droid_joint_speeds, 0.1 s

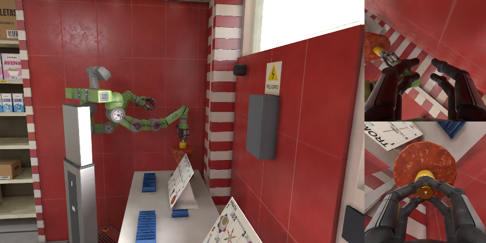R joints 13 57 17 41 65 -153 -40, 674 -330 354, 0 1 -100, -2 100 1, 8, tips 19 -11 146, 18 13 146, -18 7 147, -18 -6 146. L joints -41 -4 87 74 14 -107 -107, 545 -83 638, 89 -30 -35, 45 38 81, 23, tips 19 19 146, 18 -20 147, -18 -20 147, -18 20 147. Torso joints 771. Base. Camera -835 -1679 864, 73 66 -17, 67 -74 1

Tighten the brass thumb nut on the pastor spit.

[-0.01, -0.13, 0.45, -0.44, -0.25, 0.29, 1.80, 1.00, 0.002, 0.070, -0.059, 0.000, -0.094, -0.095, 0.000, -0.087, -0.095, 0.000, 0.078, -0.089, 0.00, 0.00, 0.00, 0.00, 0.00, 0.00, 0.00, 0.82, 0.000, 0.000, 0.000, 0.000, 0.000, 0.000, 0.000, 0.000, 0.000, 0.000, 0.000, 0.000, 0.000, 0.000, 0.000, 0.00]
